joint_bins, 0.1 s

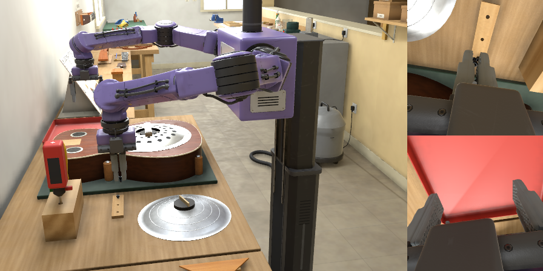R joints 102 48 73 70 -47 -104 -37, 607 -353 140, 0 0 -100, 100 0 0, 94. L joints 111 62 59 107 69 91 -75, 484 296 84, -1 0 -100, 100 0 -1, 8. Torso joints 786. Base. Camera 439 1377 552, -15 -93 -32, -99 17 -2

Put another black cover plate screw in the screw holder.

128 128 128 128 128 128 128 255 124 126 128 125 128 124 129 0 128 128 128 128
